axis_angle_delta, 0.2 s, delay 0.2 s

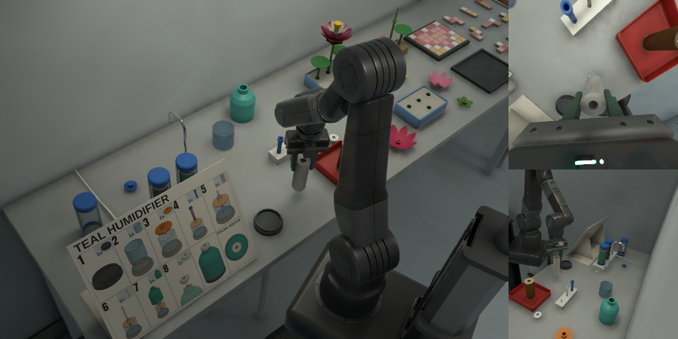R 325 -245 132, 0 0 -100, -78 -62 0, 40. Base. Camera -10 719 1251, 29 -59 -75, -86 -51 6

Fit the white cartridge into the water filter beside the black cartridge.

position: 1.1 0.8 9.6; rotation: -0.01 -0.02 1.00 4.2; gripper: 3.0
